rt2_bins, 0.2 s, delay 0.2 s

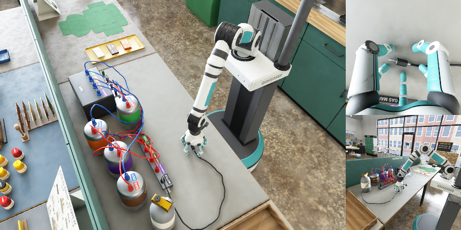R 532 260 17, 0 2 -100, 58 81 1, 77, tips 0 -45 147, 43 -14 147, 30 40 146, -26 36 147, -43 -14 147. Base. Camera 1008 910 1285, -30 -56 -78, -88 47 0

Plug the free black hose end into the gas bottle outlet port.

0 129 128 132 128 128 128 127 128 128 128 128 128 128 128 127 128 128 128 128 128 128 128 128 128 128
